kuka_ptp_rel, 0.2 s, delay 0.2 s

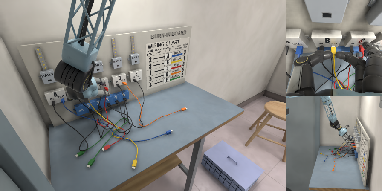R joints -30 74 18 83 54 -44 44, 800 501 161, 76 6 -65, 15 -98 8, 7, tips 0 -17 160, 30 94 176, 0 13 161, -30 96 176. Torso joints 772. Camera 147 392 505, 83 -22 -51, -27 -96 -3

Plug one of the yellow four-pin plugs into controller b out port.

PTP_REL {A1 0.01, A2 0.23, A3 -0.06, A4 -0.52, A5 0.15, A6 0.24, A7 -0.31}
GRIP(0.0)
